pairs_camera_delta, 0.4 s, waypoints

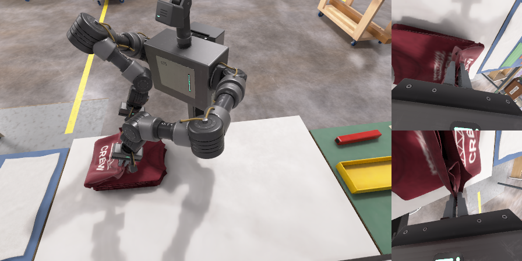R -341 -38 998, -46 55 70, -88 -18 -44, 5. L -313 140 858, -45 54 71, -88 -18 -43, 9. Base. Camera 956, -3 -61 -79

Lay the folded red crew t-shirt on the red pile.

R: position x=+20 y=+13 z=+18 rotation rx=+0.3 ry=+1.1 rz=-1.0 grip=-1 | L: position x=+22 y=+13 z=+17 rotation rx=+0.3 ry=+0.8 rz=-1.4 grip=-4 | base forward=+0 left=+0 turn_left=+0.0
